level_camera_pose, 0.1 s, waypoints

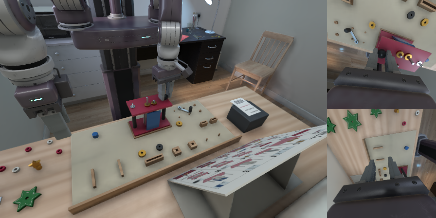R -215 262 233, 0 100 0, -46 0 89, 37. L 24 345 487, 0 100 -1, -84 -1 -55, 24. Base. Camera 497, 3 65 76, 100 -5 0
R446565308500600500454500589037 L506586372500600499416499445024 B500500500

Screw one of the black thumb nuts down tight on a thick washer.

L506586371500600499416499445000
